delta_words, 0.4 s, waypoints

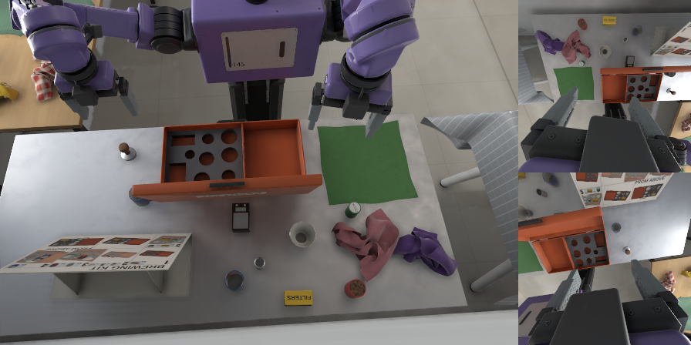R -324 620 418, 0 100 0, -100 0 -8, 94. L 143 541 332, -4 100 -5, -99 -3 15, 94. Base. Camera 1111, -1 92 40, 100 1 0

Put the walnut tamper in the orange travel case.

R left 54 down 144 away 8 tipaway 0 L right 53 down 91 near 32 tipnear 7 cw 27 tipleft 4 B500500500
